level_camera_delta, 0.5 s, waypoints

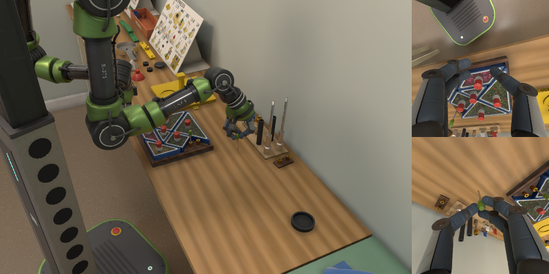R 110 813 1036, 1 98 20, -96 -5 29, 0, tips 0 -11 144, 12 11 147, -12 2 144. L -283 863 1193, 0 100 -4, -8 4 100, 32, tips 0 25 145, 12 -24 147, -12 -24 146. Base. Camera 1774, 0 62 78, 100 0 0

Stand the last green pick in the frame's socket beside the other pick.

R377509603500515501499t500505498i500490496m500500500 L500500500500500500501t500501500i500500500m500500500 B500500500
